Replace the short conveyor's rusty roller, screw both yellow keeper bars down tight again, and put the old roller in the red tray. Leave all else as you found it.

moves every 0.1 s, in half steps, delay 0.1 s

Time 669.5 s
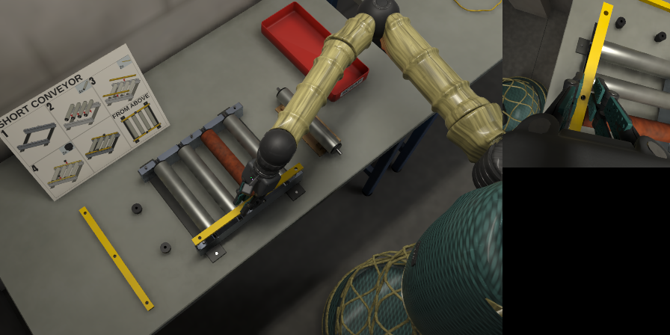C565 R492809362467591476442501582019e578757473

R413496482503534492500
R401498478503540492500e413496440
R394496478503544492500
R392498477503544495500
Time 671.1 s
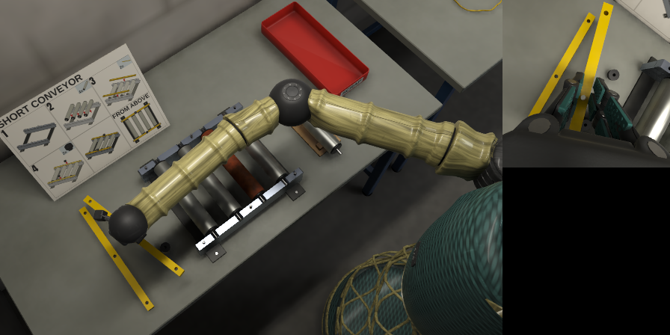C565 R411823346474593527567498574019e520758403

R502564501504524508500
R502544501502514504500
R500526500e501524496
R500516500499502502500e500518500
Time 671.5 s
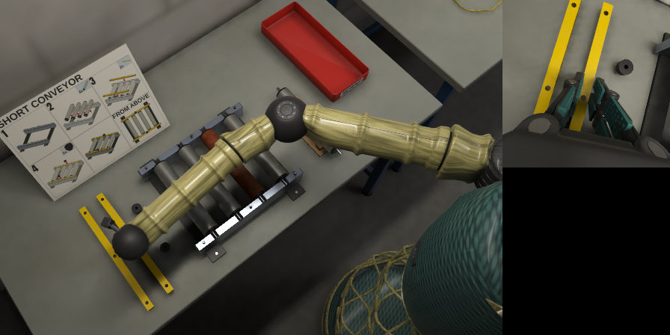C565 R411835346474591533578499562019e520765400

R503508499
R502504501500500500522
hold
R500502500
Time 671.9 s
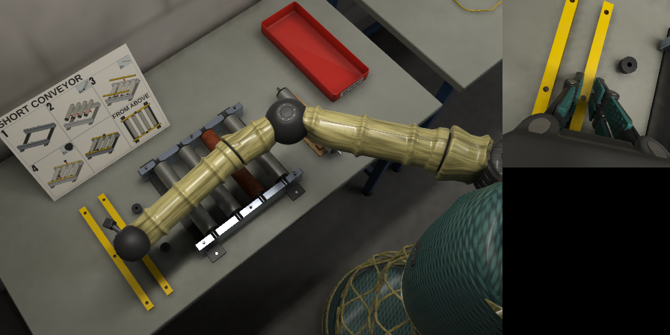C565 R411836346474591533578500562024e520765400

hold
hold
hold
hold
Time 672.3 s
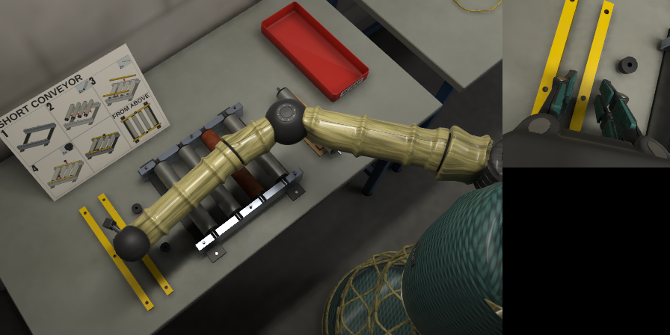C565 R411837346474591533578500562042e520765400

hold
hold
R501488498
R501474498500500500522
R500452500496500502500
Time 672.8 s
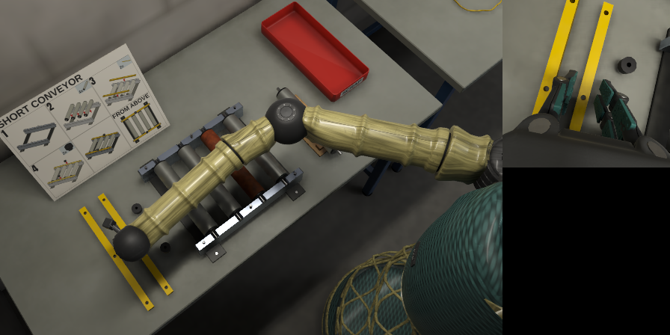C565 R411834346474591533578500562042e520764401

R500432500492498504500
R503412502488498507500
R510402507485498507500
R529408522483496508500
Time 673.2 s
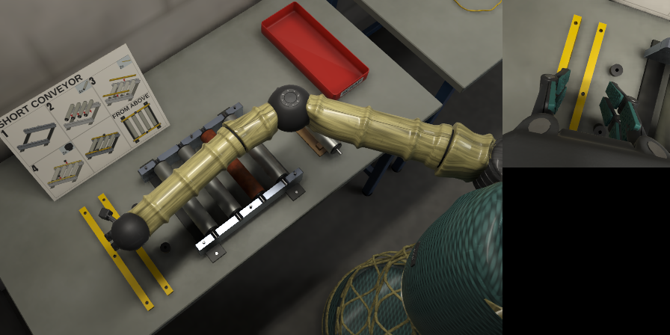C565 R412816347469592526577509563064e522756409

R552426538482494509500
R570450553482496509500e562498618
R582472561483496508500e571510619
R585488563485498504500e575514610
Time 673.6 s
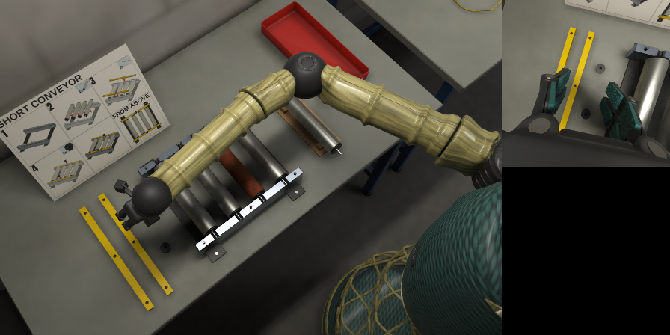C565 R426804357462592512574522564064e535754433

R587494564489498502500e576510601
R588498563
R588500563499500497500
R585500563505502493500
